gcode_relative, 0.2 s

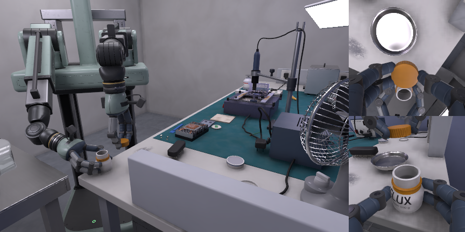R 574 107 824, 44 85 -30, 89 -46 0, 39, tips 0 -29 145, 12 27 146, -12 29 146. L 602 175 903, 2 1 -100, 94 -33 1, 30, tips 0 23 144, 12 -24 146, -12 -24 146. Camera 1202 224 1174, -93 17 -32, 19 98 -2

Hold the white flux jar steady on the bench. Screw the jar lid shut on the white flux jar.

T1 G91 G1 X0.0 Y0.0 Z0.0 A0.0 B0.0 C0.0 S24.4
T2 G91 G1 X-11.4 Y-33.4 Z-3.8 A0.3 B0.8 C0.3 S14.8
